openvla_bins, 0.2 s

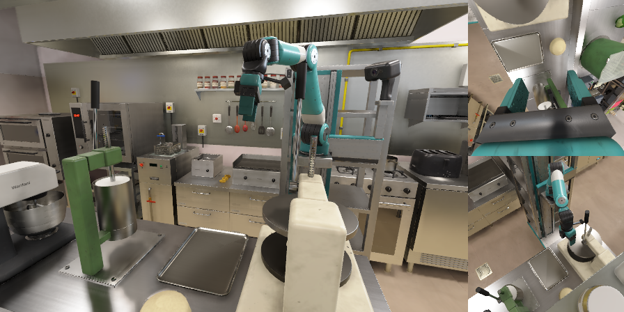R 40 -123 670, -14 99 -4, -19 -7 -98, 70. Camera 592, 0 -97 -24

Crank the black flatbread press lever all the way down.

136 94 117 139 114 136 189
